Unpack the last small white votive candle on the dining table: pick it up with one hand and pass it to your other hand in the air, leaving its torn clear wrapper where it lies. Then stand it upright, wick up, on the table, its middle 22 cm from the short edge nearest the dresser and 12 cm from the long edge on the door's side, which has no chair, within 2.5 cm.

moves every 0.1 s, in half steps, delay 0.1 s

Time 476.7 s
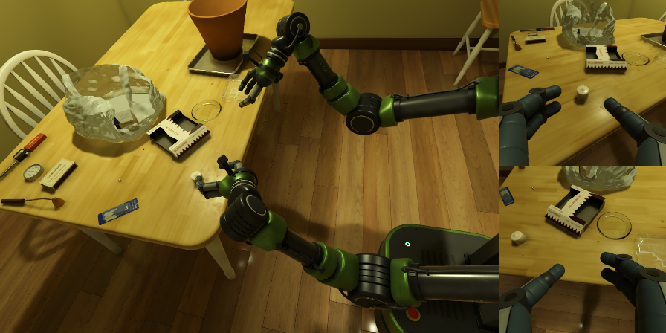C551 R474643428432573508508496600047t500468645i512531647m488532646e567664418 L452652361433542561569507572055t500537645i512464647m488464647e544679296

done
